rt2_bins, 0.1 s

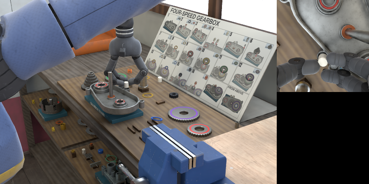R 654 -94 78, 0 0 -100, -50 87 0, 5, tips 0 -16 159, 15 15 160, -15 8 159. Base. Camera -299 -922 597, 71 58 -40, 62 -78 -2

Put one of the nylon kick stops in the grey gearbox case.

0 128 128 126 128 128 128 255 128 128 128 128 128 128 128 128 128 128 128 128
